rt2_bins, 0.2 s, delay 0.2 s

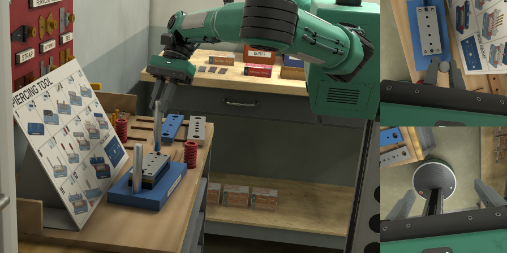R 409 -202 341, 0 1 -100, 0 -100 -1, 110. L 511 384 189, 19 47 -86, 93 -38 0, 19. Base. Camera 253 1670 566, 13 -94 -31, -99 -16 6

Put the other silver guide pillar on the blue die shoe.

0 128 128 128 128 128 128 0 127 129 124 127 129 130 254 128 128 128
